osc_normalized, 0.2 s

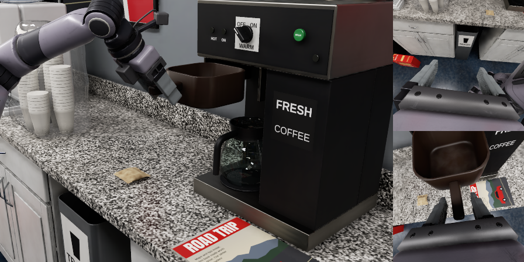R 333 -555 1254, 44 -45 -78, -71 -70 0, 56. L 311 314 1214, 54 -52 -67, -75 -66 -9, 94. Camera -523 -677 1471, 94 6 -33, 6 -100 1

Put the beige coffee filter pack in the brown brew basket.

[-0.021, 0.020, -0.044, 0.000, 0.000, 0.000, -0.20, 0.000, 0.000, 0.000, 0.000, 0.000, 0.000, -1.00]
